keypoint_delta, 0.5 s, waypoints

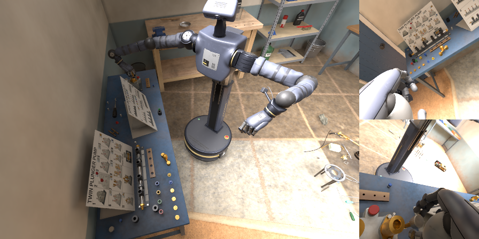R -449 894 1234, 0 100 -1, 94 -1 -35, 31, tips 15 24 124, 24 70 125, 6 70 125, -10 40 66, -21 39 59. L 316 706 496, 0 100 0, 95 0 32, 23, tips 17 -21 106, 16 -73 108, 6 -44 74, -10 -40 66, -21 -39 60. Base. Camera 1860, -3 77 63, 100 4 0

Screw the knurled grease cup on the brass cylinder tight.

R500500500526500490475500509t501521496i498484498m500485497r500500497l500500498 L500500500505500501496500498t500500500i500500500m500500500r500500500l500500500 B500500500
